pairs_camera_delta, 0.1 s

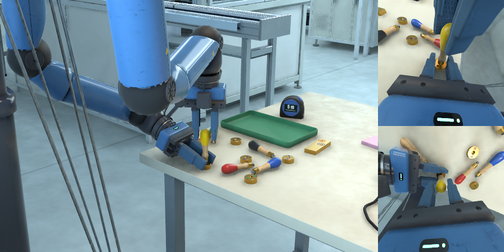R 40 19 1306, 1 94 34, 99 4 -13, 32. L 40 85 1330, 75 55 -35, -57 28 -77, 29. Camera 1352, -1 -94 -34

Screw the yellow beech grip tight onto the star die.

R: position x=+0 y=-1 z=+0 rotation rx=-0.1 ry=-11.8 rz=-4.3 grip=+6 | L: position x=+0 y=+0 z=+0 grip=-28
